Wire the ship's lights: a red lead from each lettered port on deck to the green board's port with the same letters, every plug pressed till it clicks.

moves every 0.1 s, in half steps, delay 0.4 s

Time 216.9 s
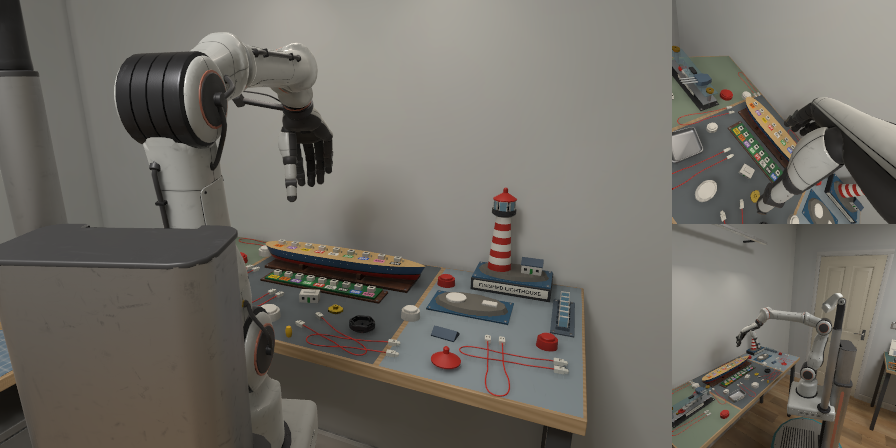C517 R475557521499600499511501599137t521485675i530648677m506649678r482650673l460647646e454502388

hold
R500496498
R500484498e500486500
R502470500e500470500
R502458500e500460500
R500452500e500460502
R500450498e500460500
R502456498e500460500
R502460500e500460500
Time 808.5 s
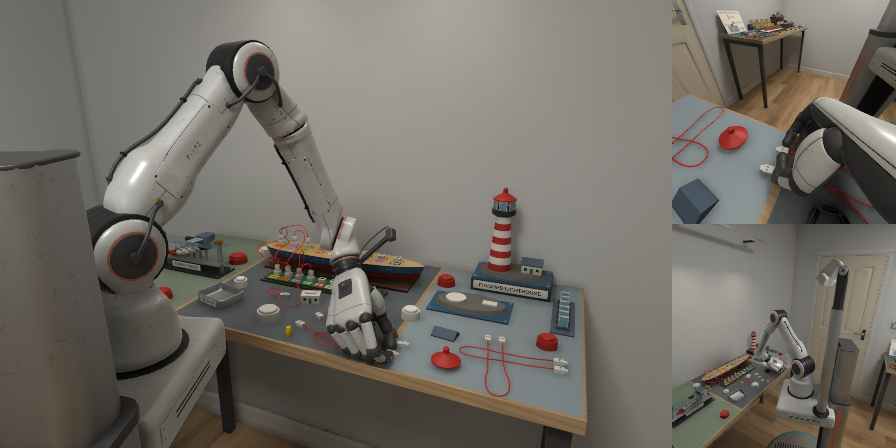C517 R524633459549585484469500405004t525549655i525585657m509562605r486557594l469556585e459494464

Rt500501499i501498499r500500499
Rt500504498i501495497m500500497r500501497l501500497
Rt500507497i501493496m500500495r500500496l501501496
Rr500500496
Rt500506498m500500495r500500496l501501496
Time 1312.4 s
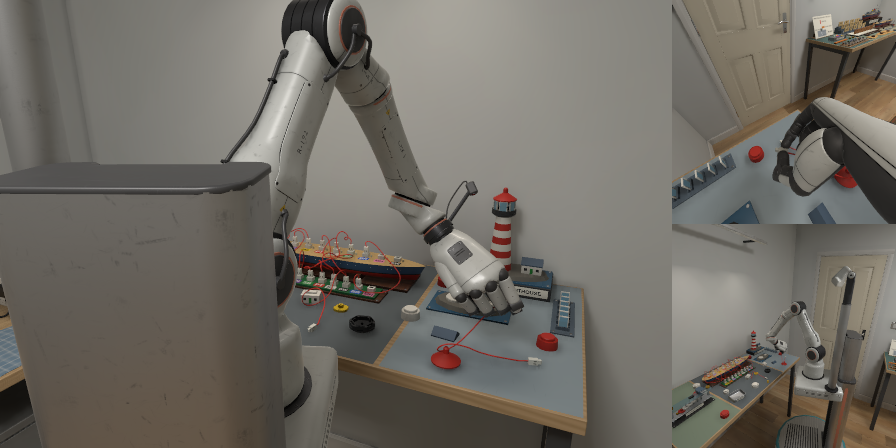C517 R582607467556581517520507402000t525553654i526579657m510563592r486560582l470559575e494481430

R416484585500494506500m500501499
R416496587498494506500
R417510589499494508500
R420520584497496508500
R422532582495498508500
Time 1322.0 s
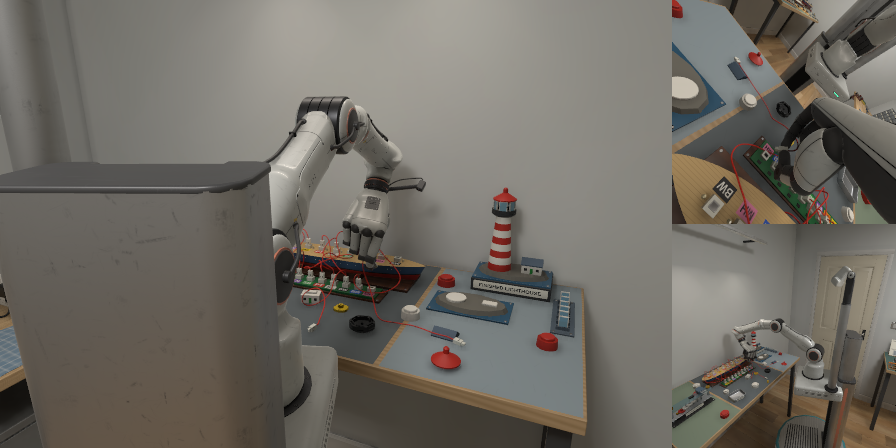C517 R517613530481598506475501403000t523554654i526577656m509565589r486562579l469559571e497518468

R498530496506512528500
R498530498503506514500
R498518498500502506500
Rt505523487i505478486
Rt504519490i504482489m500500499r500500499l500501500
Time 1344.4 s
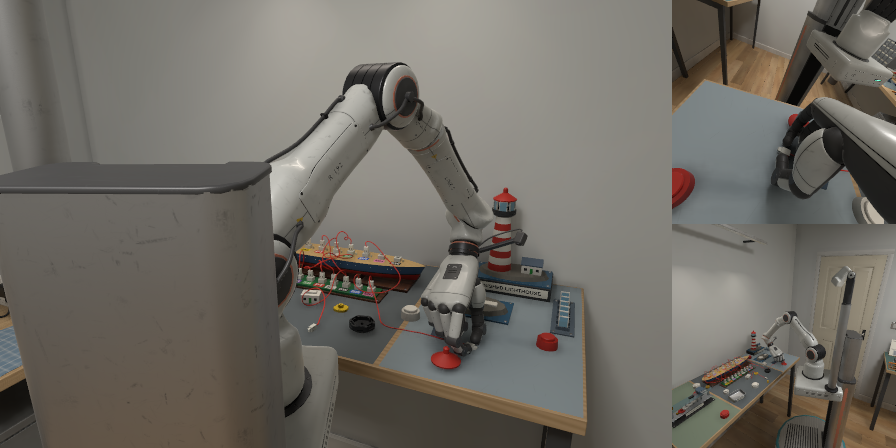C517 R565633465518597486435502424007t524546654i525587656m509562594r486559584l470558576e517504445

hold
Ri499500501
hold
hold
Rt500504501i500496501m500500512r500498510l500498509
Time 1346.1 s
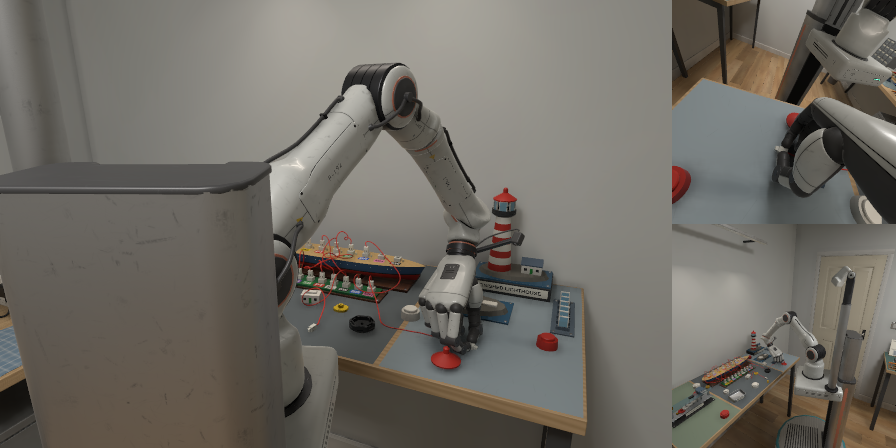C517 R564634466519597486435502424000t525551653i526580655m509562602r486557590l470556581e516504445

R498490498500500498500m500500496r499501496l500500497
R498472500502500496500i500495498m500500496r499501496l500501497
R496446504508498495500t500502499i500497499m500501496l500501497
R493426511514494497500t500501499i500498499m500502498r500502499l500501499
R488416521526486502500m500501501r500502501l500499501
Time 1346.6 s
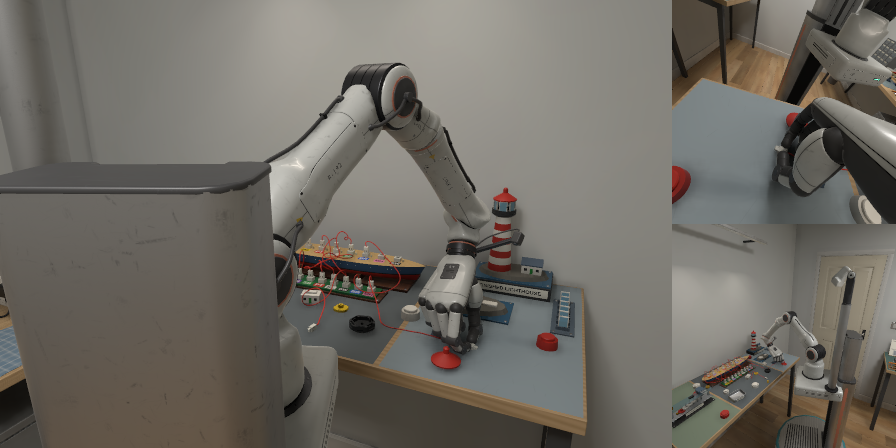C517 R564633466519597486435502424000t525552654i526580656m509562594r486558584l470558576e516504445

R486416529539478509500t500503499
R487424533547470512500i500497499m500500501r500501500l501500500
R487440535549466514500t501504498i501496498m500501499r500501498l501501499
R485454537549462510500t501504498m500501498l500501498
R487462537551460506500t501505498i501495497
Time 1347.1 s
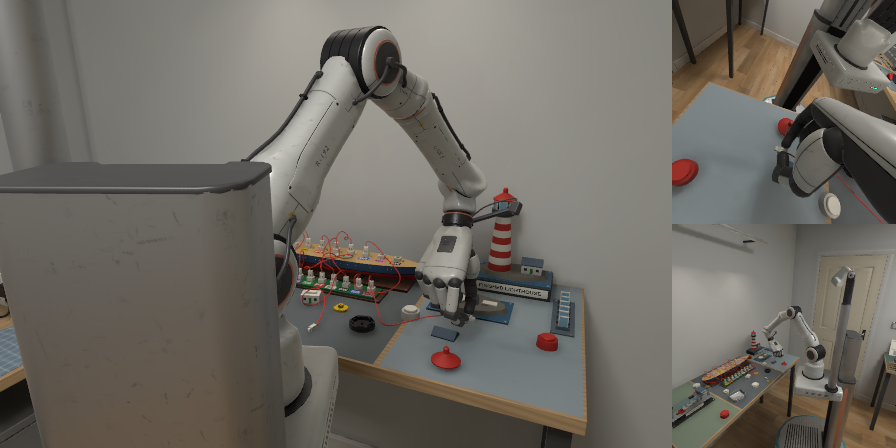C517 R563617471520598504441515421000t525551654i526580656m509563591r486560582l469558574e509492438

R487468539550460502500r499500499
R487472541550458498500i501495498m500500499
R485474543548458492500
R485478545545458486500
R484482547543456483500
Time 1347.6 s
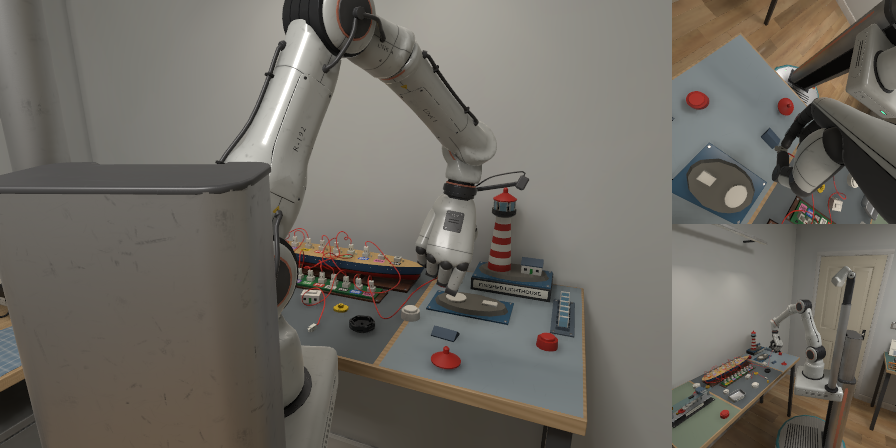C517 R558602484502585552466550420000t525551654i526580656m509564590r486561580l469559573e497478421

R484484549540456477500
R484486551538458469500
R484488553533458463500
R484490555527460460500
R484492555523462456500
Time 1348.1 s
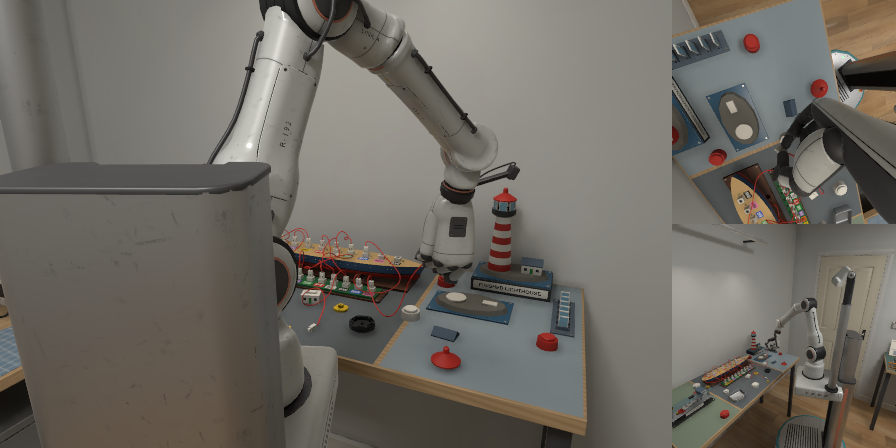C517 R553595499482558580504581442000t525551654i526579656m509564589r485561580l468559573e491473412

R480496558518462452500
R481496560512464451500
R481498560508466449500
R482500558504468450500
R481504560498470448500
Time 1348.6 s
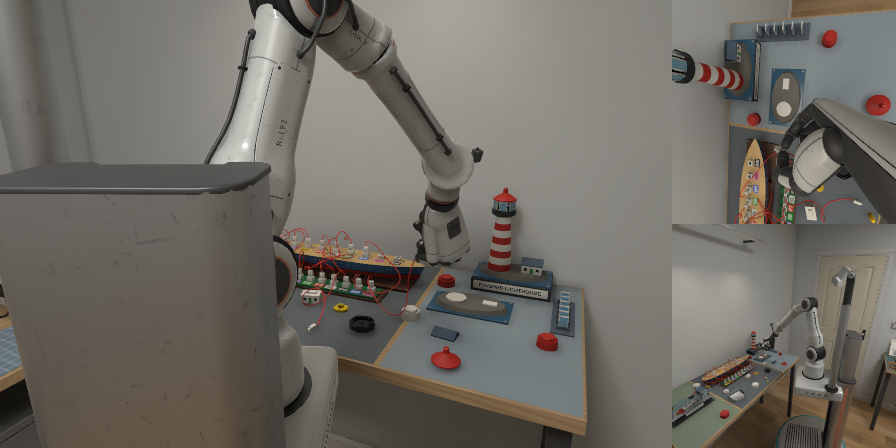C517 R549591515468545583552582476000t525551654i526579656m509564589r485561580l468559573e488472412

R479506564492470446500
R477510564488470447500
R482510550489478461500
R490504525495492482500
R497496508
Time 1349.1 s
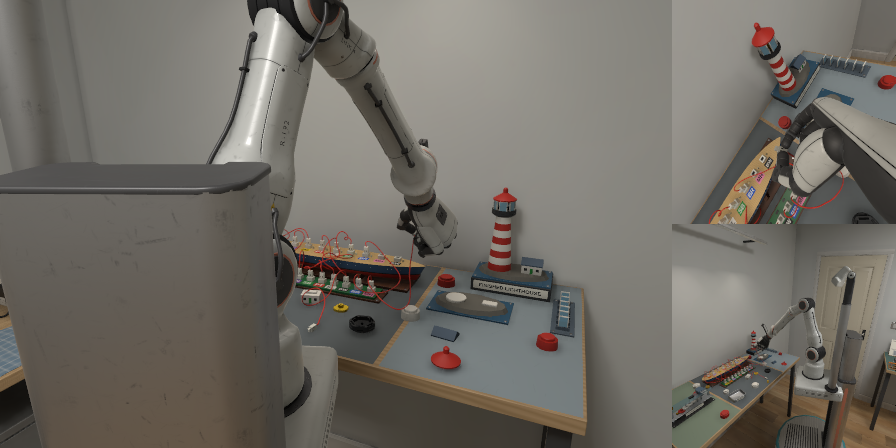C517 R545593530467560572588547502000t525551654i526579656m509564589r485561580l468559573e487473417

R498496500500500500500t500505499r500501499
Rt500503500i500497499
Rt500502500m500499502r500500501l501499501
R498498500m500499504r500499503l501499502
Rm500499504l501499503
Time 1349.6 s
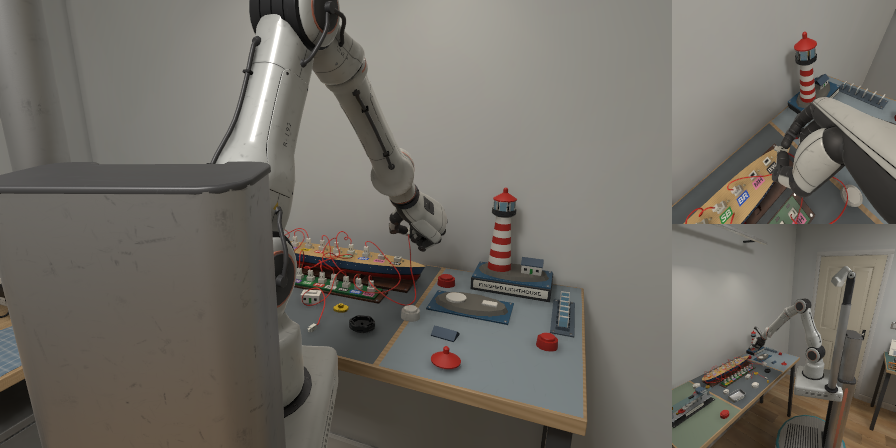C517 R542595538473572564596525511000t525551654i526579656m509564589r485561580l468559573e486475423

R498498500m500500503r500499503
hold
R500498500500500500500
hold
hold
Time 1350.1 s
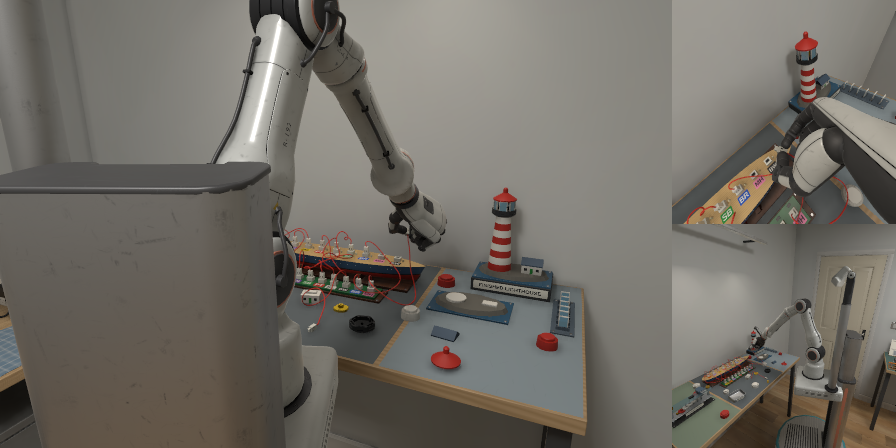C517 R542595539473572564596526512000t525551655i526580657m509563593r486560583l469558575e486475423

R495498508500498494500
R491500519497494488500
R490508527493490485500m500500501l501500501
R492516529491490483500
R489526535486488479500t501503498l501500500
R485536543480484473500t501504498i501496498m500500499r500500499l501500499
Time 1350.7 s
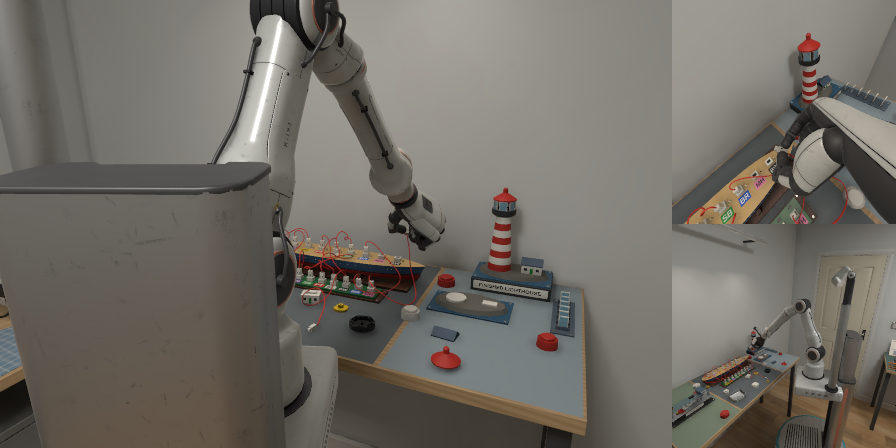C517 R542595540474573563596523513000t525551655i526580657m509563594r486559584l469558576e486476424

R483544545476484474500i501497498
R485548541478486478500i500496498m500500498r500500498
R488542531483488485500i500496498m500501497r500501498l500501498
R492534521487492491500t500505498i501495498r500501497
R497520510i501495497m500501498l500501498
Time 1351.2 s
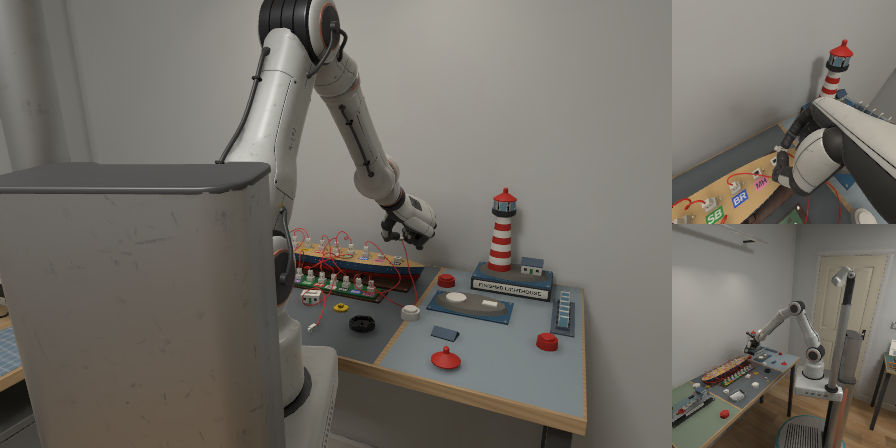C517 R539604550483586549597506524000t525551655i526580657m510563594r486559584l470558576e486480433

R498508504m500500498r499501498
R500498500500500500500t500503499i500497498m500500499
R500496498t500502499i500498499m500499502r500500501l501499501
Rm499499503r500499503l501499502
Rm499499504l501499503
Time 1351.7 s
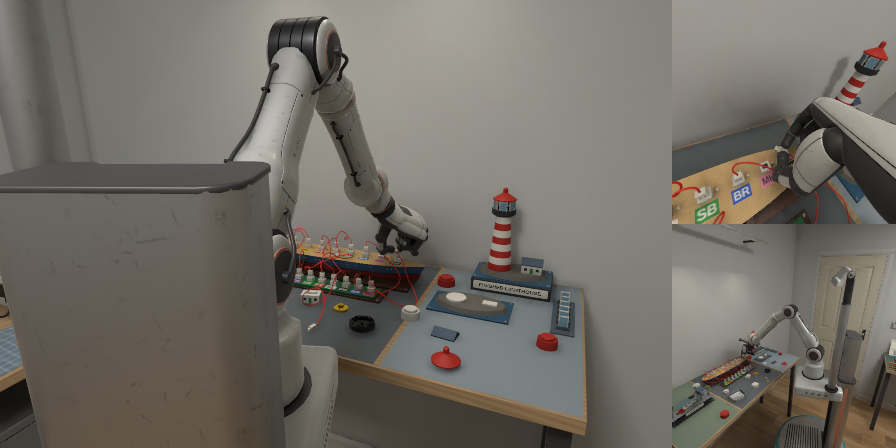C517 R537614555488592536595500531000t525551654i526579656m510564591r486560581l469559573e487487445

Rr500499502
hold
hold
R502498498
hold
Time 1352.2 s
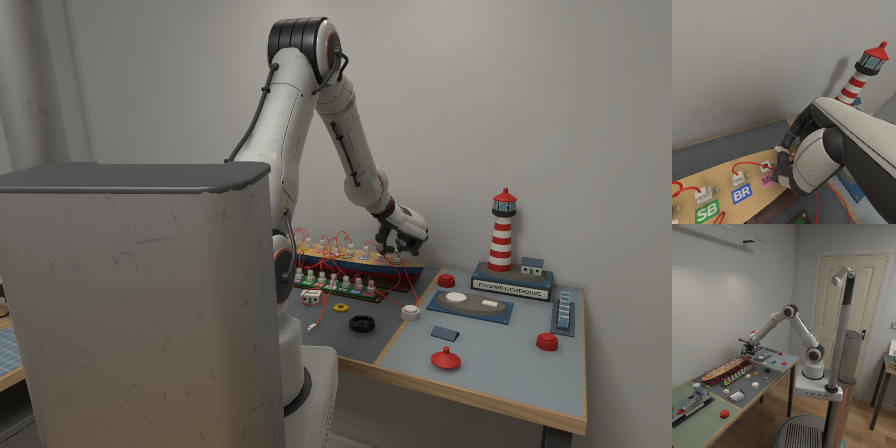C517 R537614555488593536595500531000t525551655i526580656m509562593r486560583l469558575e487487445

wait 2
R498502498
R496508498498500498500
R496512498
R498510500
R500508498
R500508498
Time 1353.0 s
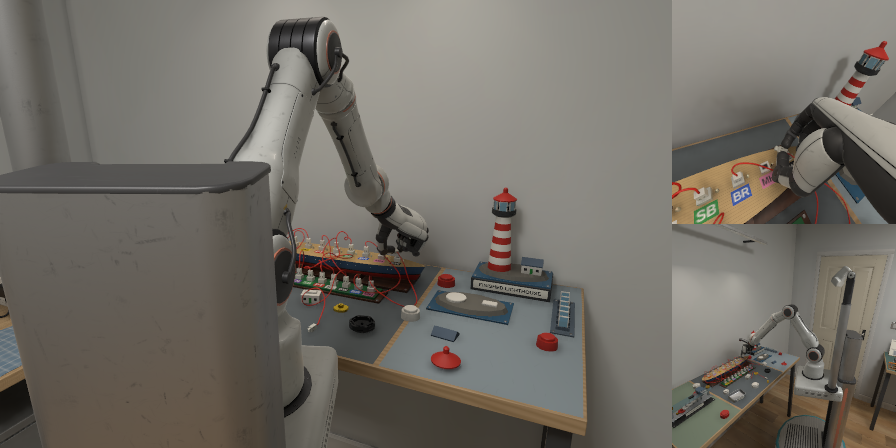C517 R538614555488592536595500531000t525551655i526580657m509562594r486559584l469558576e487488445

R500510498t500503499i501497499m500500501
R502512498i501496499m500501500
R502508498506500502500t500504499i501496498m500501498r500501498l500501499
R502504498512500505500i500495498m500501497r500501497l500501498
R500498496516500505500
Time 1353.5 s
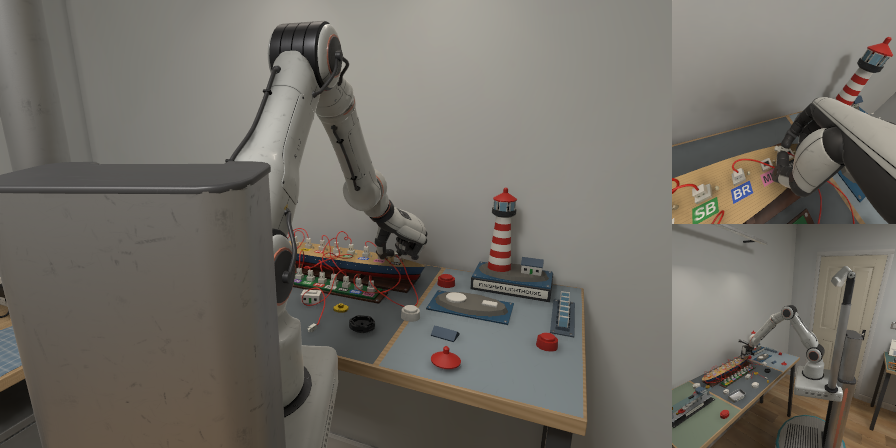C517 R537617556489593535595500531000t525551654i526580656m509562594r486559584l469558576e487489447

R500498496516500505500t500505498m500500498r500501498l501501498
R500500496515500507500i501495498m500500498
R500500496515500507500t500506498i501494497r499501498l500500499
R500500496516500505500
R500500498518500505500
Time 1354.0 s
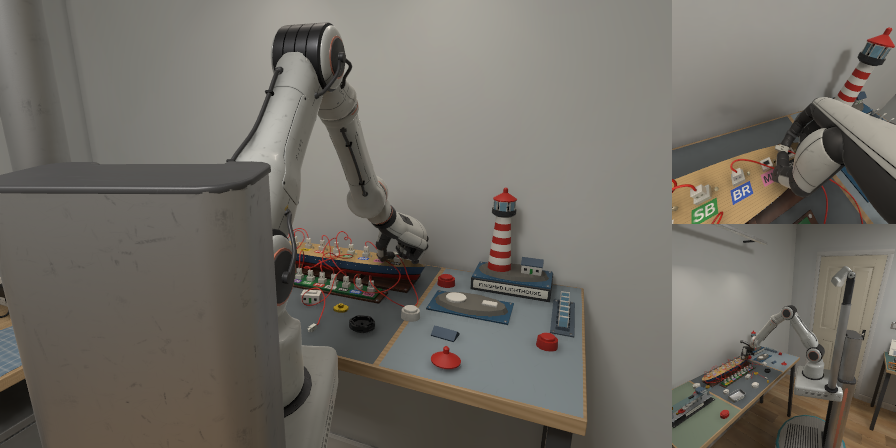C517 R537618556487590542595499531000t525551654i526580657m509563592r486560581l469559574e489489447

R500502498521500508500m500501499
R500502498523500508500
R498500498517500507500
R498500498
hold
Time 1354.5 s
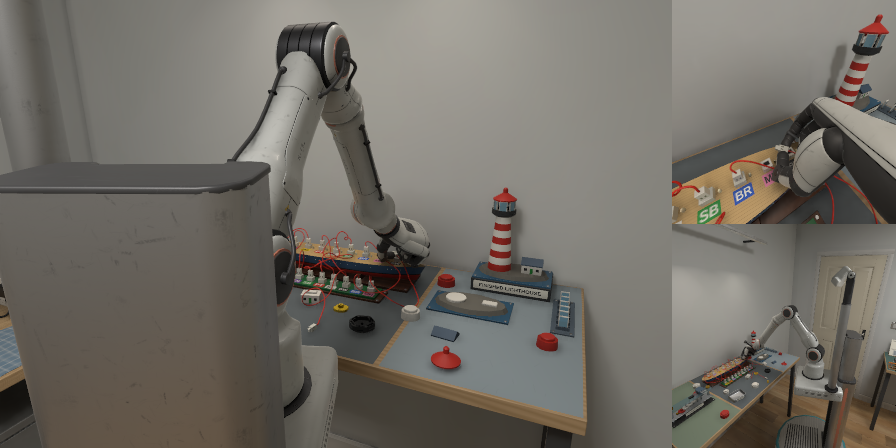C517 R537618556483582555595499531000t525551654i526580656m509563590r485561580l468559573e491489446

hold
R500498498t501508497i502492496m500499501r500500501
R500492498t502516493i503485492m500499503r500499502l501500502
R498482498t504524487i505477486l501500501
R498472498t503521489i504480488m500500499r500501499l501500500
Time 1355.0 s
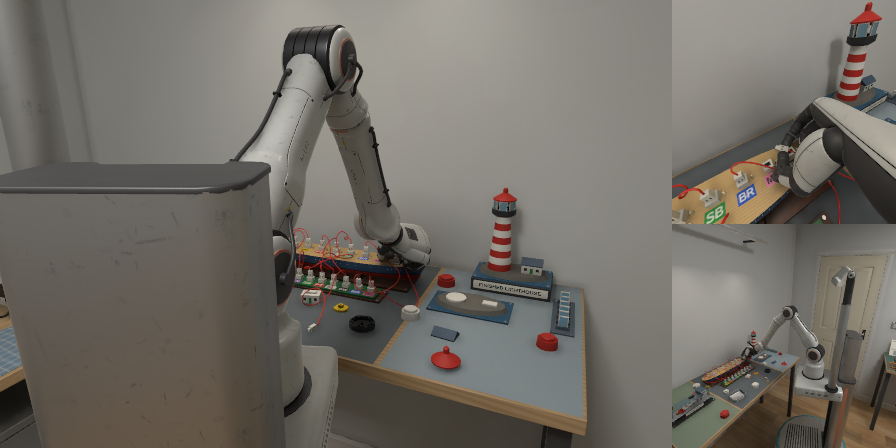C517 R537618557479575563595500531000t524552654i526580656m509564589r485561580l468559573e493490446

R498462500502496494500t502516492i503483491m500501496r500501497l500501497
R498456502503490488500t502512495i503488494r500501497
R496458504502480476500t501511495i502488494r500501498
R496462504499472464500t502511495m500500501l501500500
R494468506497466456500t502512495i502487493
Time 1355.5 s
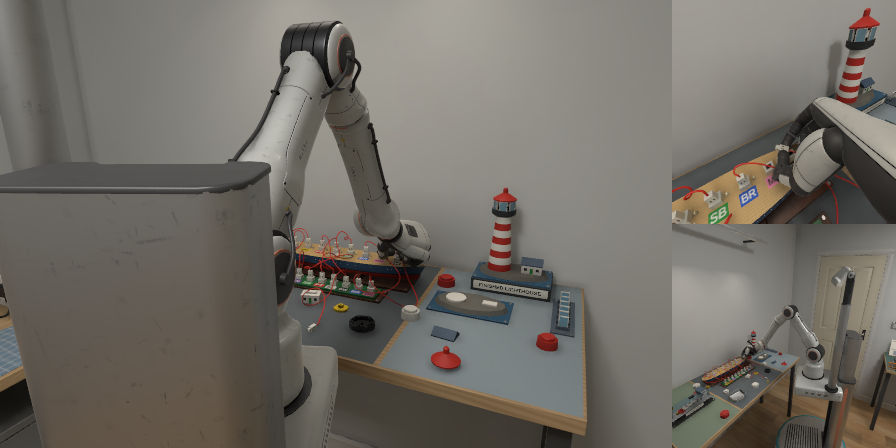C517 R537615556479574563595500531000t524553653i526579656m509563591r485560581l469559574e492489444

R494470506496460450500t502515493i503485491r500500501l501500501
R494476506494458448500t503518491i504482489
R492480507496458446500t503520490i504480488
R492482507498460448500t504522488i505478486
R492486505498460448500t504525487i505476485
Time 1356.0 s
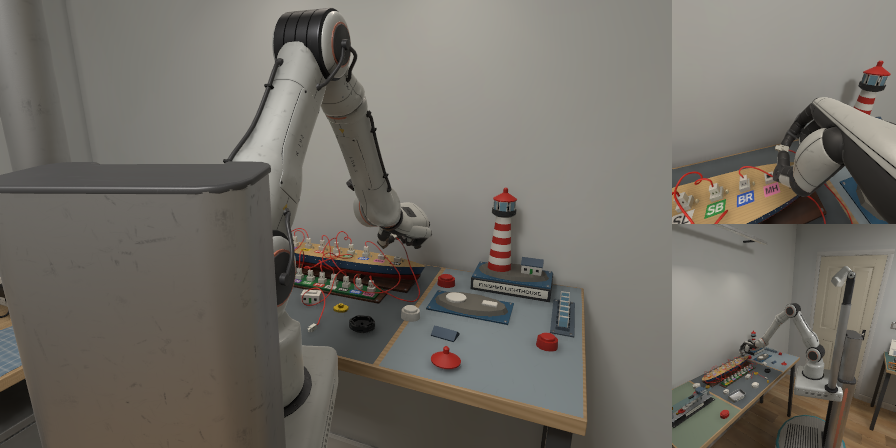C517 R536605558487580559583476551000t524553654i526579657m509564588r486562578l468560571e490485440

R490488505498460448500
R490492505498460446500t504524487
R492494505500460446500i505476484
R492498503502458448500
R492500503502458450500
